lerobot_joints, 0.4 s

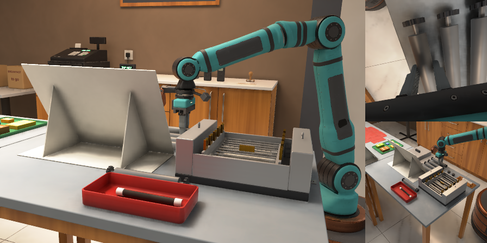R joints 29 10 100 0 70 32, 658 -324 9, 0 1 -100, 87 49 0, 27. Camera 1440 533 296, -65 -73 -21, -75 67 3
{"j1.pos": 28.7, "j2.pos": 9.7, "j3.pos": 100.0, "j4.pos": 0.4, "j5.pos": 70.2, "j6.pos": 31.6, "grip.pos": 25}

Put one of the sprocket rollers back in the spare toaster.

{"j1.pos": 25.7, "j2.pos": 6.7, "j3.pos": 95.4, "j4.pos": 0.3, "j5.pos": 77.8, "j6.pos": 34.6, "grip.pos": 0}
